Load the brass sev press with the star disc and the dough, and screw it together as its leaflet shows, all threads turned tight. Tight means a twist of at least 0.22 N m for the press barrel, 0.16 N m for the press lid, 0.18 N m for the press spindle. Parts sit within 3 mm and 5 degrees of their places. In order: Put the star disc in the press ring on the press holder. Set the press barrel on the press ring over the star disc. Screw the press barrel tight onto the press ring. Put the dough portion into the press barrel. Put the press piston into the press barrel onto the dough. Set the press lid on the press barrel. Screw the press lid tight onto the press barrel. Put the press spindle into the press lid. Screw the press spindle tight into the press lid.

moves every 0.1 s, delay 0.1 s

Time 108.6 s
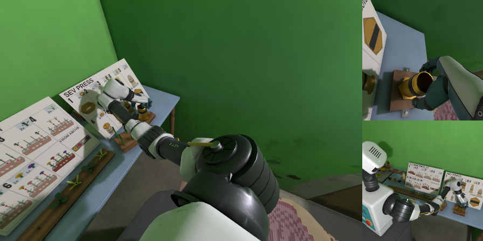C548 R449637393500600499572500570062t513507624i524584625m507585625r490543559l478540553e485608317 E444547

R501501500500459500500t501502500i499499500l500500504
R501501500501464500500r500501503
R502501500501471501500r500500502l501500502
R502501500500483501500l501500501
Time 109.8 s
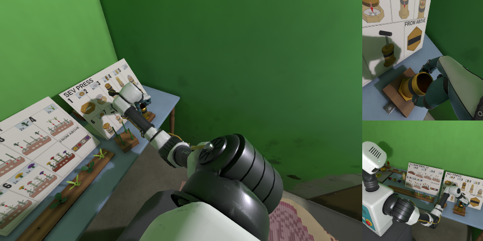C548 R449637393500600500508500600052t515513624i523579625m507580625r490540566l479539559e501618315 E444547

R502501500500502500500t500499500i500499500m500495500
R502501500499505501500t501501500m499500500
R502501500499511501500t501515498i500494499m500496499r500500499l500500499
R502501500500518500500t502528495i499487498m499489497r500500497l500500497
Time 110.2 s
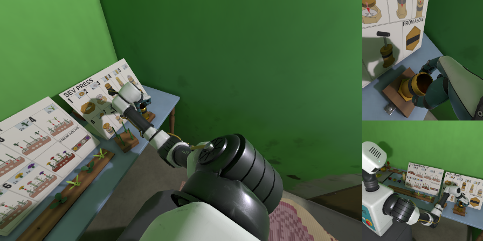C548 R449637393499600500514501599051t515512624i524578626m506578625r490540566l479539559e500618315 E444547

R501501500500520500500t503535492i498483497m500483495
R502501500500520500500t506533492r500500497l501501497
R503501500500520500500t509535491i498482496m499481494r500500497l501501498
R502500500500499500500t512535491l501501498
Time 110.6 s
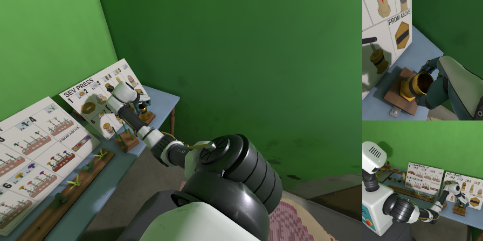C548 R449637393499600500536501593046t508516624i524576625m507577625r490540563l479539556e494615315 E444547

Rt514535491i497483496m498480494r500500497l500500498
Rt515535490l500500498
Rm499481494r500501497l500500498
hold
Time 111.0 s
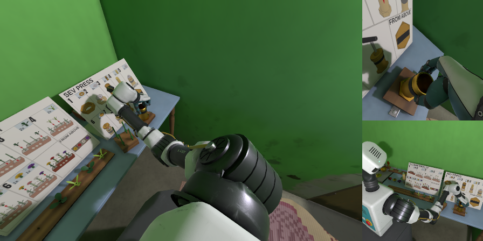C548 R449637393499600500534501594046t511515624i525576625m507577625r490540559l479540554e494616314 E444547

hold
R502501500500503500500t512536490i497482496r500501498l500501499
R502500500500506500500
R502500500501509500500
R502501500501509500500t514536490r499502499l500501499
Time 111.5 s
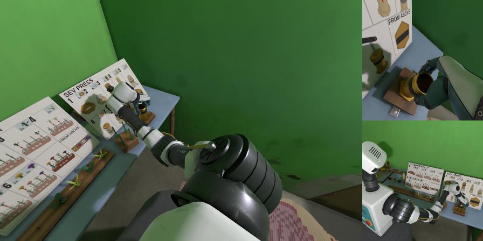C548 R449637393500600500536500593046t511515624i525576625m507577625r490542556l478541552e494615314 E444547

R502500500500508500500
R503500500500506500500
R502501500500498500500t516536490i496482496
hold
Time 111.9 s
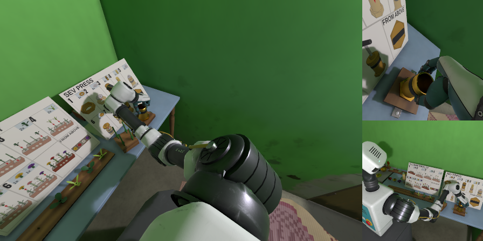C548 R449637393500600500544500590046t510515624i525576625m507577625r490543556l478542551e492614315 E444547

hold
hold
Rt515536489
R502500500500503500500
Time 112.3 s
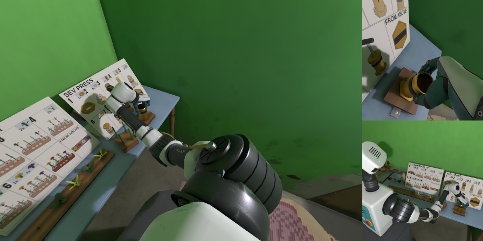C548 R449637393500600500540500592046t514515624i525576625m506577625r490543556l478542551e493615314 E444547

R502500500500506500500
R502500500500507500500
R502500500500499500500
hold
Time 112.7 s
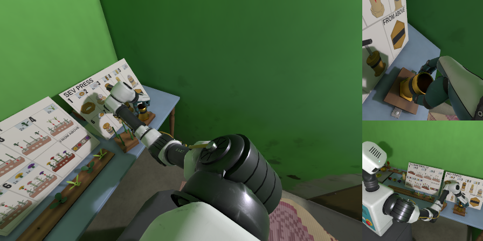C548 R449637393500600500544500590046t515515624i525576625m506577625r490543556l478542551e492614314 E444547

hold
Rt509535490
hold
Rt507529494i497485497m500485496
Rt503511499i499494499m500494499
Rt500499500i500501500m500501500
Rt501497500i500503500m500503500
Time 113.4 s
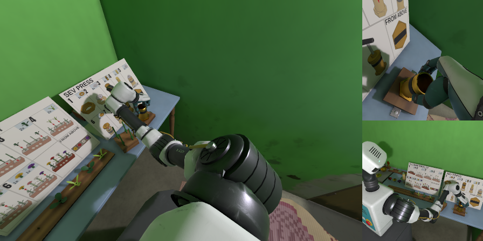C548 R449637393500600500540500592047t516515625i525576625m506577625r490543556l478542551e493615314 E444547

Rt501496500i500505500m500505500
Rt500493500i499508500m500508500r500499502l500499501
Rt499496500i499505500m500505500r500498506l501498505
Rt499499500m500501500r500498504l500498504
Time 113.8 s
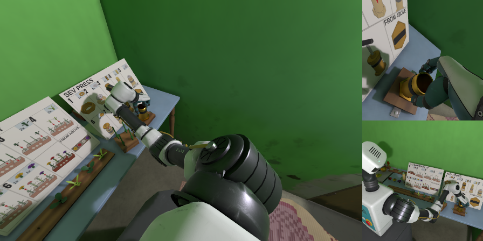C548 R449637393500600500541500591058t517510625i525582625m506583626r490543556l478542551e493615315 E444547

Rt499502500r500499507l501499506
Rr500499505
R502500500r500499505l501499504
R502489500r500500502l500500502
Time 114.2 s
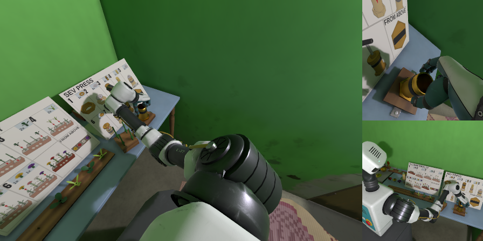C548 R449637393500600500541500591060t516509625i524584625m506584626r490541564l479540557e493614315 E444547

R502476500r500500501l500500501
R501471500
R500474499501498501500
R495479494503492502500
